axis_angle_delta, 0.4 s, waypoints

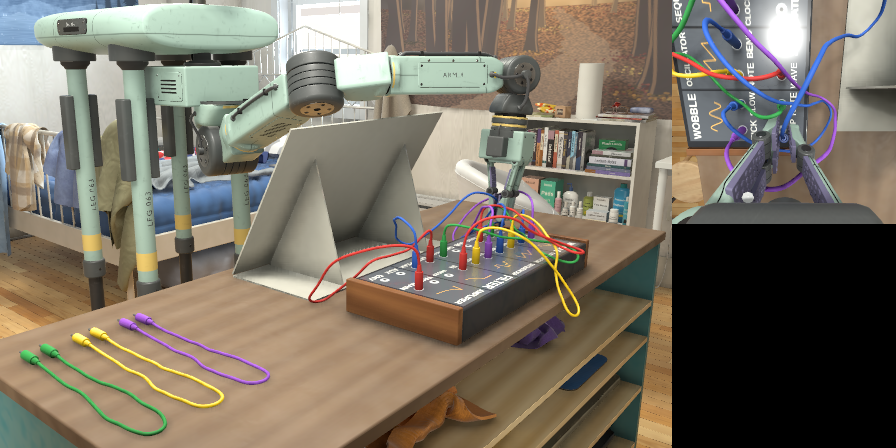R 784 174 92, 0 -12 -99, -100 1 0, 11. Base. Camera 1338 -927 368, -64 73 -24, 76 65 0

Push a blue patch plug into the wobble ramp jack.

position: 0.2 0.4 -0.4; rotation: 0.34 0.58 0.74 0.2; gripper: 0.6
base: 0.0 0.0 0.0
